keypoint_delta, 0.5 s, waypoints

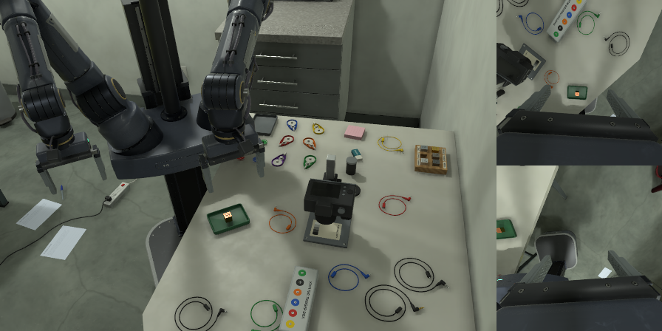R -474 673 796, 0 100 0, -94 0 -34, 110. L -83 641 733, 0 100 0, -94 0 -34, 110. Base. Camera 923, -5 64 77, 100 8 0

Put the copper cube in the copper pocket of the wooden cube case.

R499500500500500500500500500 L499500500500500500500500500 B503502495
